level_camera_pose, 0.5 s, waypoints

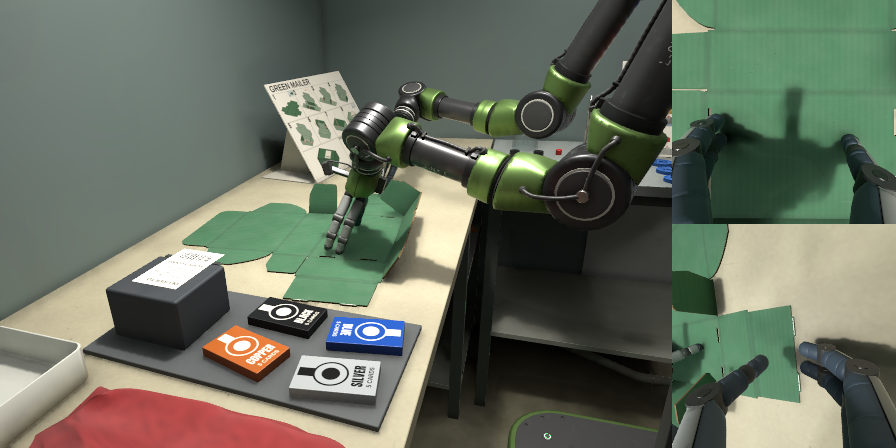R 99 347 1178, -35 88 -31, 24 41 88, 33, tips 0 -26 145, 12 24 147, -12 25 147. L 5 373 901, -31 95 8, 33 3 94, 126, tips 0 73 146, 12 -72 147, -12 -71 147. Base. Camera 393, -2 37 93, 100 4 0
R525587545465588469524541588033t500500500i500500500m500500500 L501593475469595508533503594126t500500500i500500500m500500500 B500500500

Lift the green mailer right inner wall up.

R523590544465588468524541588034 L502598475469595507534504594112t500490503i500499500m500526506
